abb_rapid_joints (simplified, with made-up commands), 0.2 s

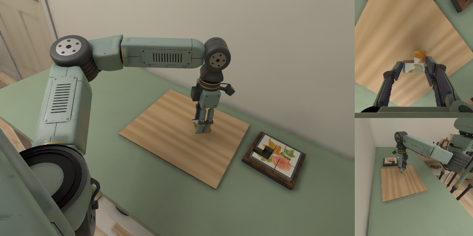R joints -58 106 81 105 72 94 -12, 698 23 84, -1 0 -100, -61 -79 0, 55. Torso joints 572. Base. Camera 219 -235 581, 59 44 -68, 66 -75 9
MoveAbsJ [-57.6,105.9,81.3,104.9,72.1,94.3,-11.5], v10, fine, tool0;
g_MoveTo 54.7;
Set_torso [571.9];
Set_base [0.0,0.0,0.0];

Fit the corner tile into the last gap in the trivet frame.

MoveAbsJ [-49.9,107.6,83.8,100.9,71.7,92.7,-24.2], v300, fine, tool0;
g_MoveTo 49.8;
Set_base [-0.1,0.0,0.0];
